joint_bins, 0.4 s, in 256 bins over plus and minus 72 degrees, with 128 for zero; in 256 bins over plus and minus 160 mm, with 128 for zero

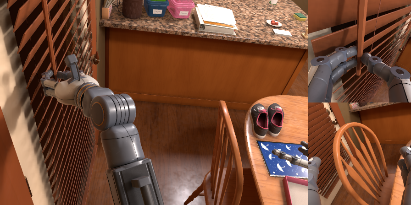R joints 19 105 12 58 -57 45, 650 -189 1087, 83 47 -29, 42 -88 -22, 126, tips 0 -75 146, 12 74 147, -12 74 147. L joints 25 125 137 -20 -52 107, 641 523 1299, 72 64 -26, 66 -75 0, 3, tips 0 10 144, 12 -10 146, -12 -11 146. Torso joints 538. Camera 103 332 1705, 76 -8 -65, 0 -99 12

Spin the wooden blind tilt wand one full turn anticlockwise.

128 128 128 128 128 128 255 128 128 128 128 128 128 128 128 128 112 122 167 73 101 175 0 128 128 128 128 128 128 128 128 128 128
